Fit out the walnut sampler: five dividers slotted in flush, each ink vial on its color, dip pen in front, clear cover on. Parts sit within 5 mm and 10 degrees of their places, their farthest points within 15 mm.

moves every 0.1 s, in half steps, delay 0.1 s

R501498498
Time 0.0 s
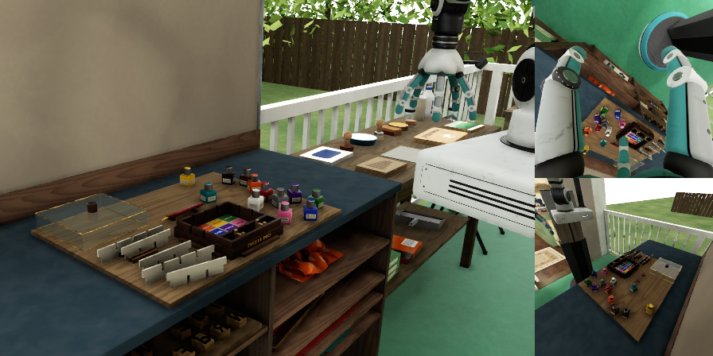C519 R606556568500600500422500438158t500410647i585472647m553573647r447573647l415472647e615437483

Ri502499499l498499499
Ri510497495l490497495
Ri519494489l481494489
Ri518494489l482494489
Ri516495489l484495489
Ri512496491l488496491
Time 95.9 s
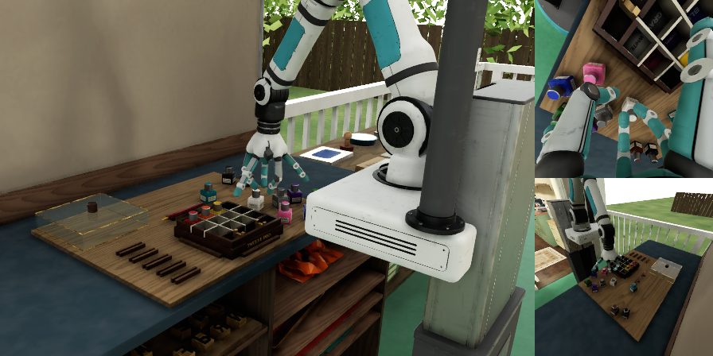C519 R504611574496600503441496581032t500476647i612464630m514519646r486519646l388463630e547471522

R587500546497526497500
R587498546497526497500
R587498546497524497500
R584498545499524496500
R572500538500522497500
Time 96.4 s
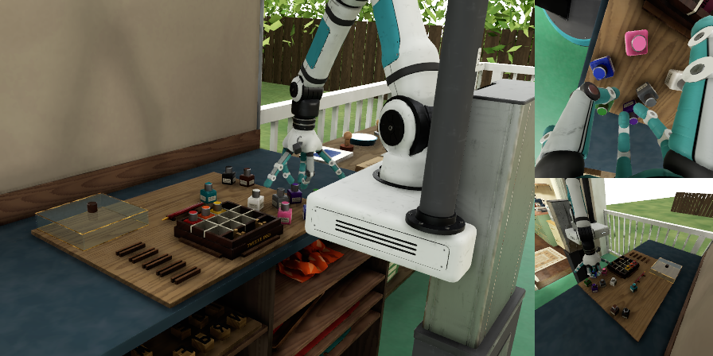C519 R529611587498600500462499592032t500476647i613464629m514519646r486519646l387463629e556471527

R558500528499518499500
R537506517499510499500
R517512507
R506510500501502499500
hold
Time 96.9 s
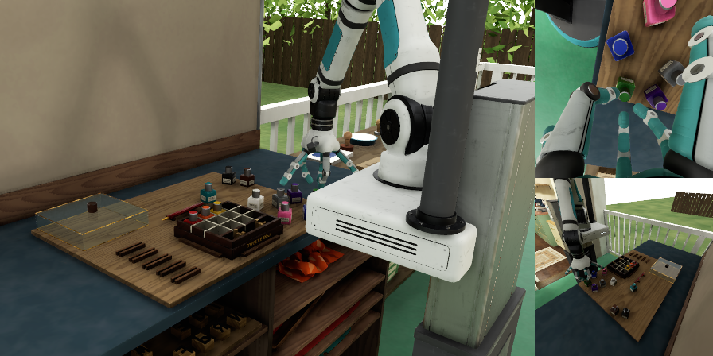C519 R540614593500600500472500596032t500476647i613464629m514519646r486519646l387463629e560472532

hold
hold
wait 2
R499498499
hold
hold
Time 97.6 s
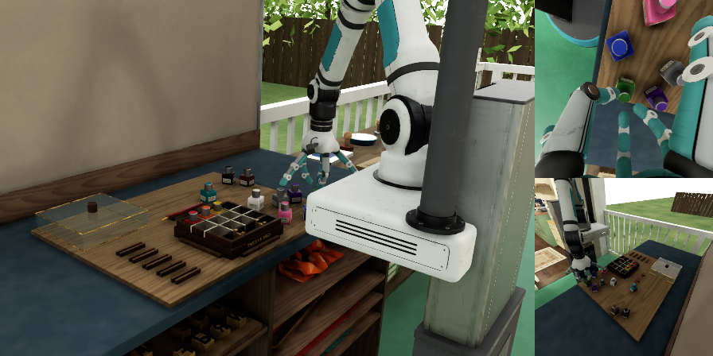C519 R539614593500600500473500596032t500476647i613464629m514519646r486519646l387463629e560472532

hold
R501506499
R501516499
R501522499
R500524500
R501522499
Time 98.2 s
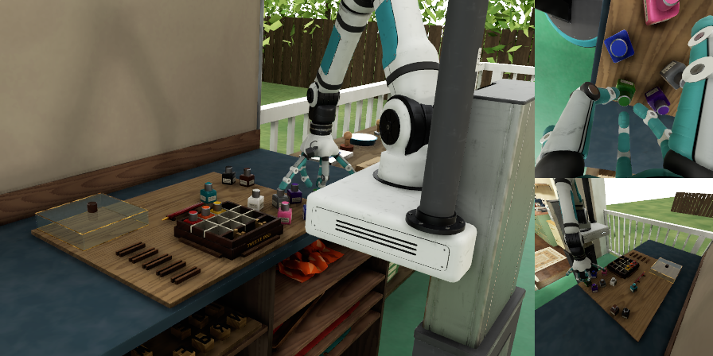C519 R539617593500600500473500596032t500476647i613464629m514519646r486519646l387463629e559474534

R501516499
R501508499
R501502499
hold
Rt500502500m499499500r501499500
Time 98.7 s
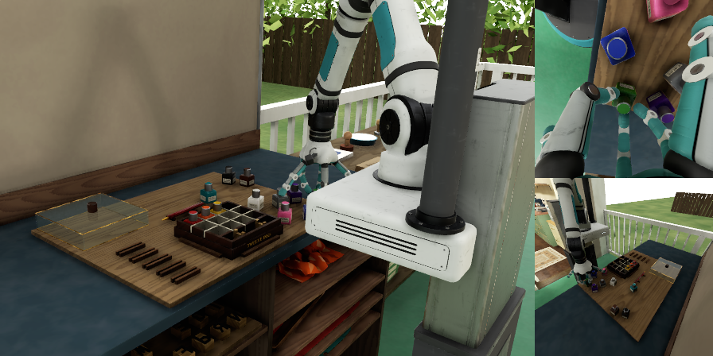C519 R539621593500600500473500596032t500476647i613464629m514519646r486519646l387463629e558475537

Rt500506500m497497500r503496500
hold
Rt500506500m497497500r503496500
Rt500506500m497496500r503496500
Rt500506500r503496500
Rt500501499m497496500r500500499
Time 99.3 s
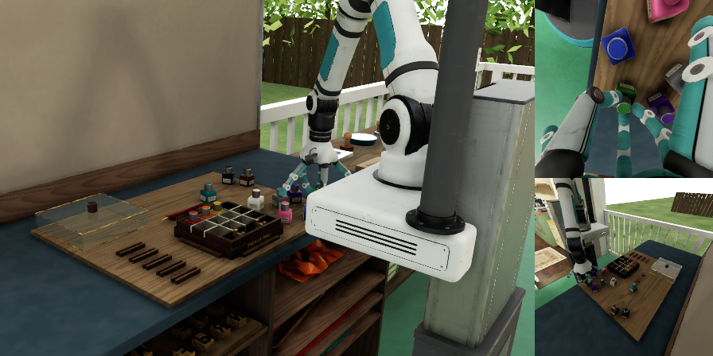C519 R539621593500600500473500596021t500483647i613464629m511516646r489515647l387463629e558475537

Rt500504498i500500501m499498499r502497498l500500501
Rt500507495i497501503m497496496r504494496l503501503
Ri494502505m498496497l506502505
R501496499t500506497i494502505m498497498r503496498l506502505
R501484499t500505498i494502505l506502505
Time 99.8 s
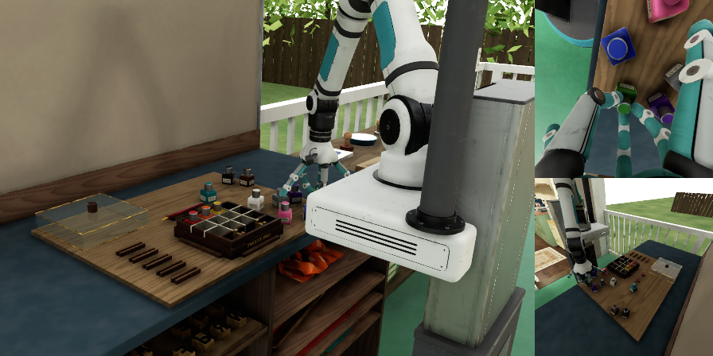C519 R539621593500600500473500596018t500484647i609465632m510515646r490515647l391465632e558475537

R499468496i494502505l506502505
R489448491i494502505r503495498l506502505
R475434487t500506497i494502504m497496498r503495497l506502504
R452440476i494502504r503494497l506502504
R429460467t500507496i494502504m496495497r504494496l506502504
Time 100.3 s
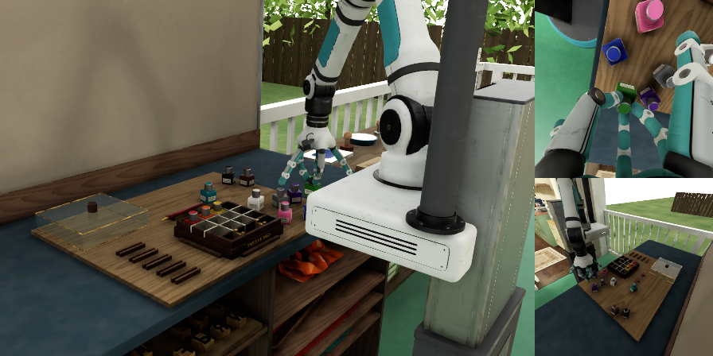C519 R535609591500600500473500596019t500484647i600467639m511515646r490515647l400467639e559471529

R416480460i493502504r504494497l507502504
R411494459
R411498459
R413498457i496501502l504501502
R413498457
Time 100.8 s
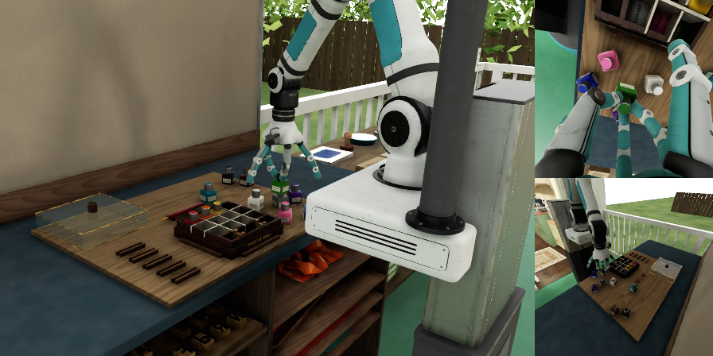C519 R511605580500600500473500596018t500484647i593470643m510515646r490514647l407470643e552469522

R413498457
R413498457
R414500459499502501500
R427502464i498501501l502501501
R443508473
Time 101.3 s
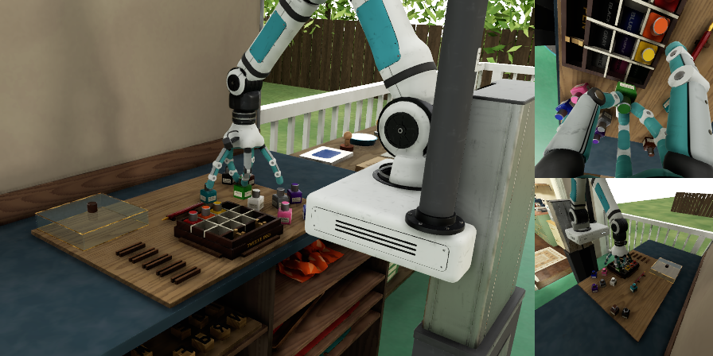C519 R486606568501600500474500597018t500484647i590470645m510515646r490514647l410470645e542472520

R467514484
R488520492
R499512499
R503502500501500501500
hold
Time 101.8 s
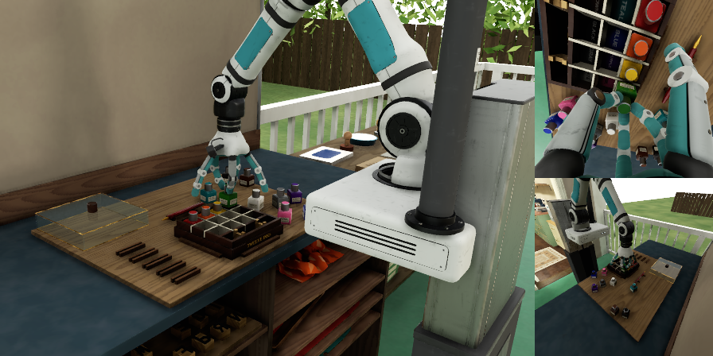C519 R479610565500600500474500597018t500484647i589471645m510515646r490514647l411471645e536475520

hold
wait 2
R504498502
hold
R504498502
hold
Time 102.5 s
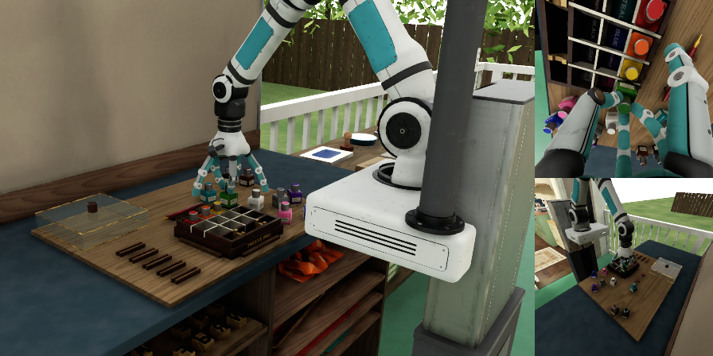C519 R479610565500600500474500597018t500484647i589471645m510515646r490514647l411471645e536475520

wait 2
R503502500501500499500
R503508500503500497500
R501514501
R501518501
R503524500
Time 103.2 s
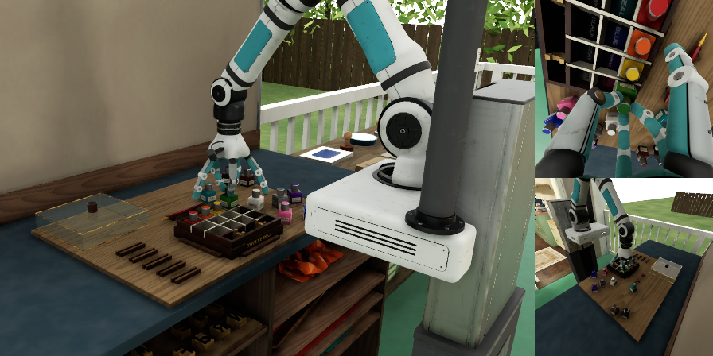C519 R479612565501600502474499597018t500484647i589471645m510515646r490514647l411471645e534476521

R504528499
R503526500
R503520500t500505498m497497498r503495497
Rt500502499m499499499r501498499
Rt500499500m500501500r500501500
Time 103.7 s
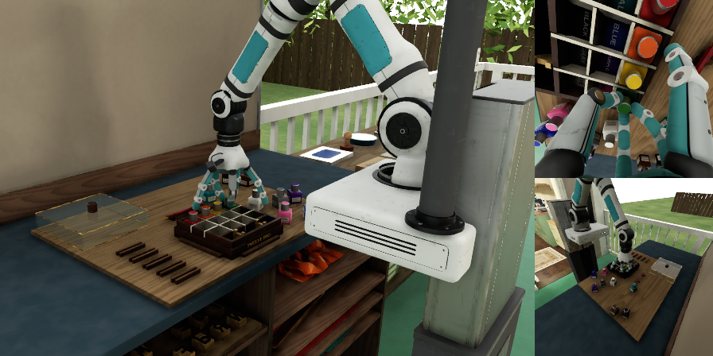C519 R479619566501600502474499597018t500484647i589471645m510515646r490514647l411471645e531479524

Rm501501500
R503494500t500499500r499501500
R503482500t500499500m501501500r499501500
R500470503
R493464517500498500500t500496500i502499499m502503500r497503500l498499499
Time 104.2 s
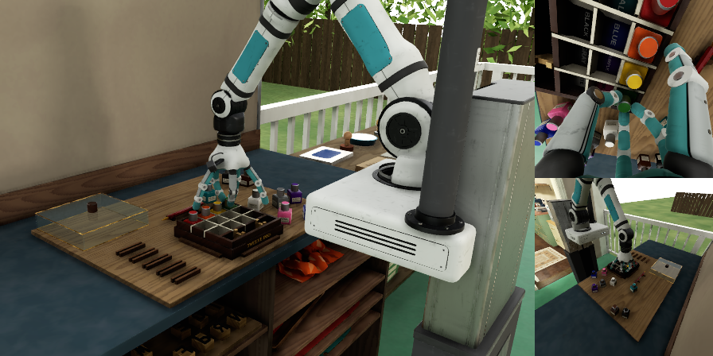C519 R479618566501600502474499597022t500482647i589471645m511516647r489516647l411471645e532478523

R485468535500492500500t500494500i512496493m503504500r497504500l488496493
R473480560499486501500i513496492m502503500l487496492
R463494582499480501500i513496492l487496492
R457500593499478501500i512496491r500500499l488496491
R457498593499478501500i510497493l490497492
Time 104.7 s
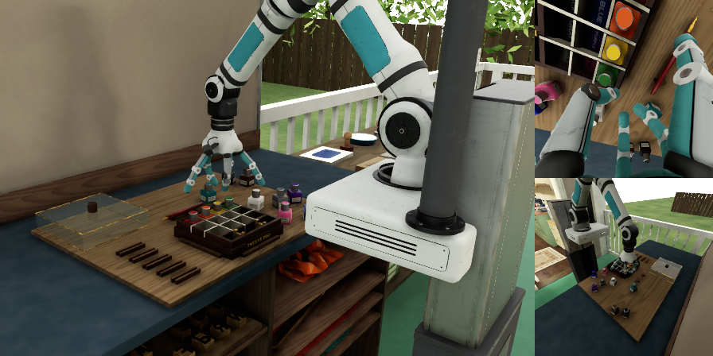C519 R473611578501600501464499593032t500476647i600467639m514520647r486520647l399467639e530481528

R463498582500480500500i509497493l491497493
R471500566500484500500
R481506542501490501500
R492514518501496501500
R500510506
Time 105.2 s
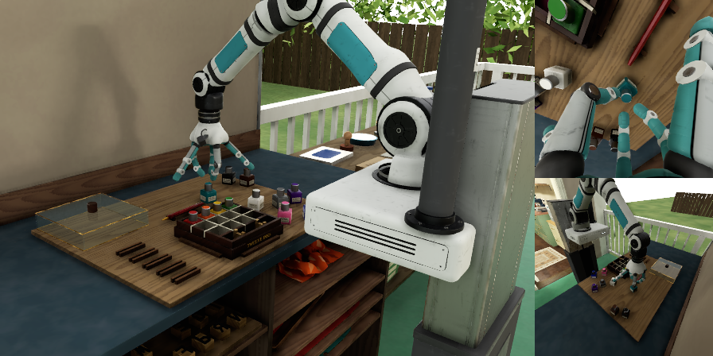C519 R463612598501600500449500586032t500476647i612464630m514520647r486519646l387463629e524493539

hold
hold
hold
R501506499
R501514499
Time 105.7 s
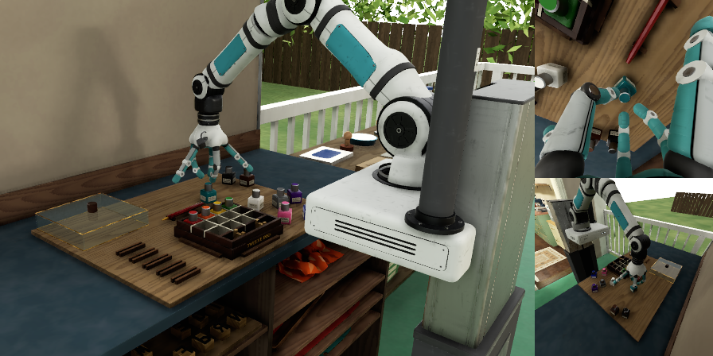C519 R463614599500600500449500586032t500476647i612464630m514520647r486519646l387463629e524495539

R501522501
R501524501
R503522500
R501516499
R503508497
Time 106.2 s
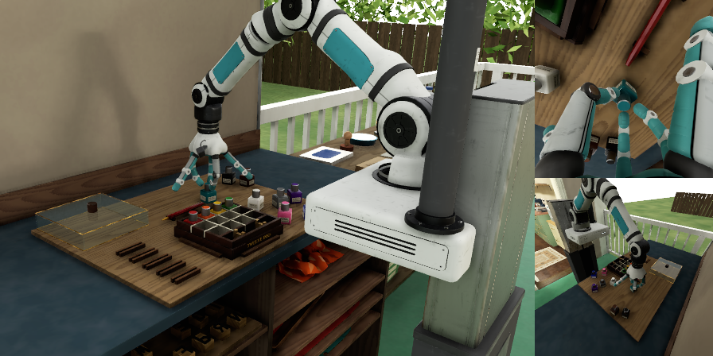C519 R463620599500600500449500586032t500476647i612464630m514520647r486519646l387463629e522498541

hold
R503498500
Rt500503499m499499500r500499500
Rt500506499m497496500r502497500
Rt500506500
Rt500505500m497496500r502497500
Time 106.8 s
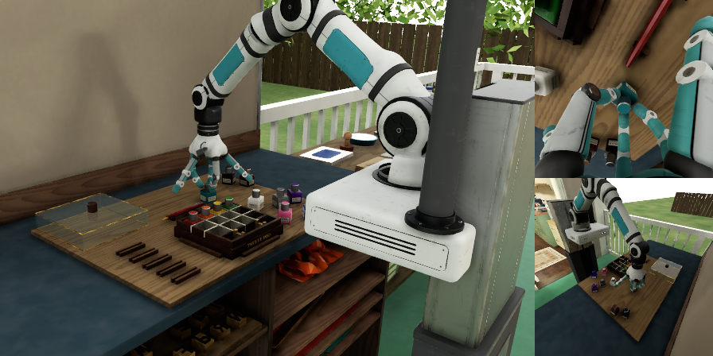C519 R462621599500600500449500586029t500479646i612464630m513519647r487518646l387463629e522498541

Rt500504500m497496500r503497500
Rt500505500m497496500r503497500
Rt500500499m500499500r503497500
Rt500502498m499498498r501499499
Rt500506497i498500501m497495497r502497498l502501502
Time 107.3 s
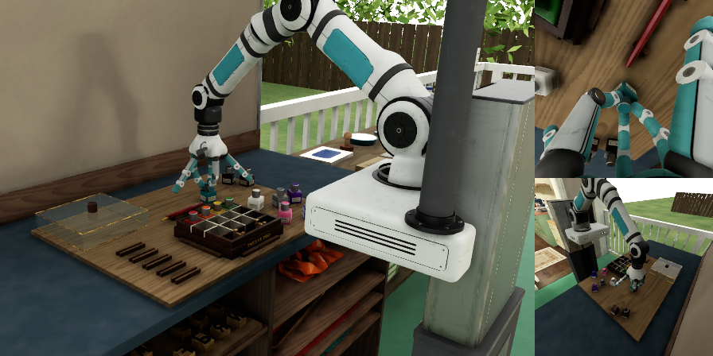C519 R463621599500600500449500586020t500484647i612464630m510515648r489515647l387463629e522498541

Rt500507497i495502505l506502505
R503496500t500505498i494502505m497497498l507502506
R503484500i494502505l506502505
R501466499i494502505m497496498l506502505
R502442496i494502505r502497498l506502504
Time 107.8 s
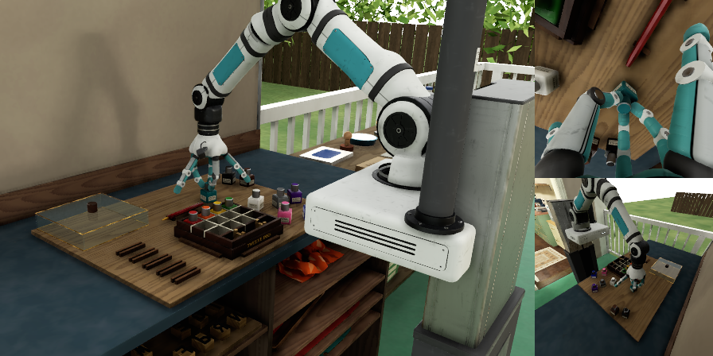C519 R463620599500600500449500586019t500484647i607465635m510515647r489515646l394465635e522498541

R503424489500498500500i495502504
R506428468500496500500t500506497i498501502m497495497l503501502
R507446445500494500500r503496498l505502503
R507470421500492500500i499500500m496495497l507502504
R509488406500492500500
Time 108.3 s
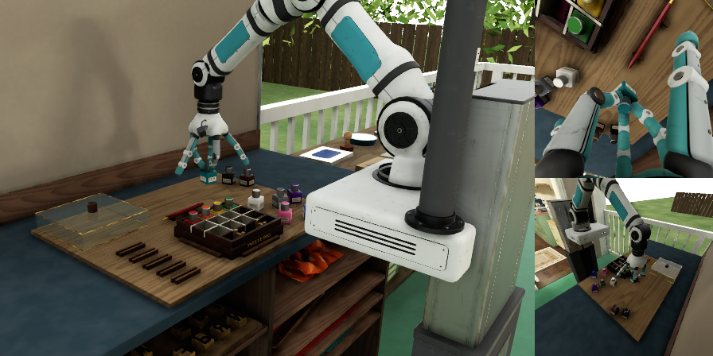C519 R463604592500600501447500585019t500484647i602467639m510514647r489515646l400468639e527487533

R511498399499492501500l506502503
R511498399497492500500i502499499m497495497r503496497l505502503
R512498400499492499500
R511498401500490500500
R512498400499490501500
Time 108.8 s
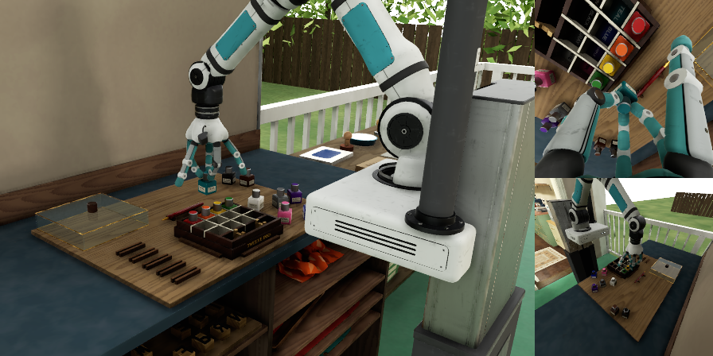C519 R465602565500600501440500580018t500484647i598468641m510514647r489514646l409471644e532477519

R512496400497492500500
R511498404499492499500
R510502416500492500500
R509514441499494501500
R506524465
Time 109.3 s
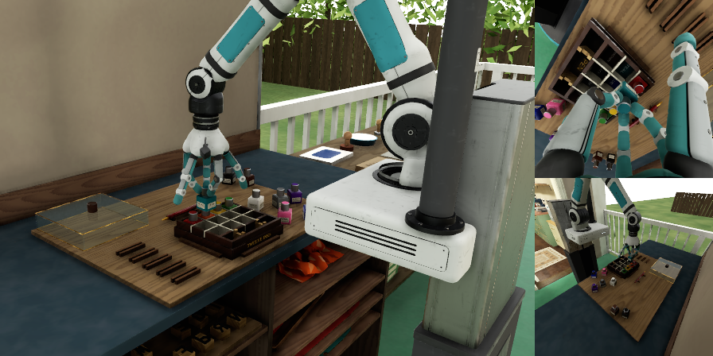C519 R468603538500600501434499575018t500484647i600467640m510514646r489514646l410471645e536471507

R504530486
R503526497
R503514500
hold
hold
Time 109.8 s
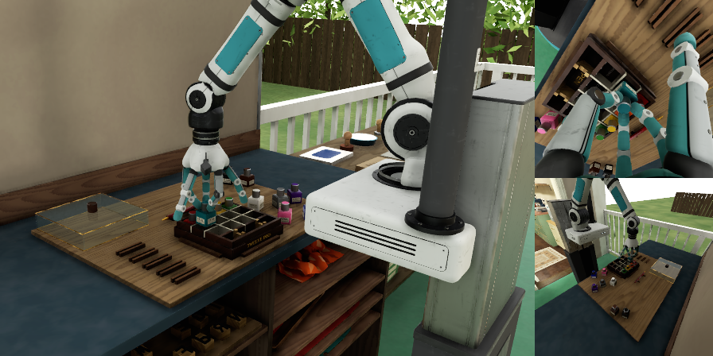C519 R468610533500600500433500574018t500484647i600467640m510514646r489514646l410471645e533472507

hold
R501506501
R501516501499498501500
R503526500
R503532500
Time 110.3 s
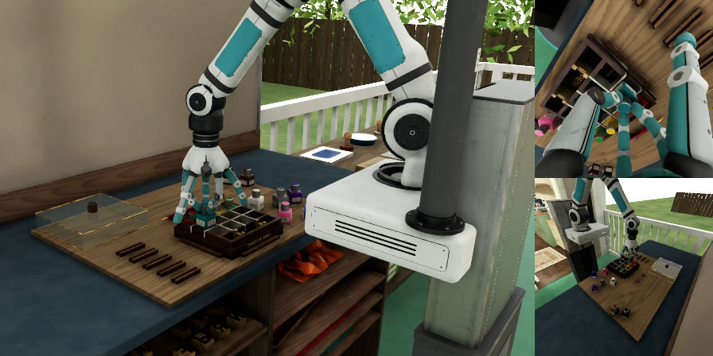C519 R468612533499600499432500574018t500484647i600467640m510514646r489514646l410471645e531473508

R503530500
R503526500t500505497m497497498r502498498
Rt500502499m499499499r501499499
Rt500499500m501500500r500501500
Rm501500500
